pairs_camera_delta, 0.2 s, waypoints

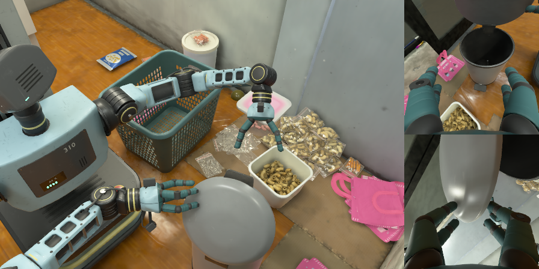R -28 157 850, 99 -7 15, -16 -15 98, 49, tips 19 -32 131, 19 33 131, -19 32 131, -19 -32 131. L 177 35 1005, -6 100 -1, -98 -6 21, 112, tips 19 66 131, 19 -66 131, -19 -66 131, -19 66 131. Camera 1241, 2 -66 -75

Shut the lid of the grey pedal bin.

R: position x=+10 y=-7 z=+33 rotation rx=-11.5 ry=-3.9 rz=+3.2 grip=-1 thumb thumb_x=+0 thumb_y=+0 thumb_z=+0 index index_x=+0 index_y=-1 index_z=+0 middle middle_x=+0 middle_y=+0 middle_z=+0 ring ring_x=+0 ring_y=+0 ring_z=+0 | L: position x=+1 y=-1 z=+1 rotation rx=+0.2 ry=+0.0 rz=-0.2 index index_x=+0 index_y=+0 index_z=+0 middle middle_x=+0 middle_y=+0 middle_z=+0 ring ring_x=+0 ring_y=+0 ring_z=+0
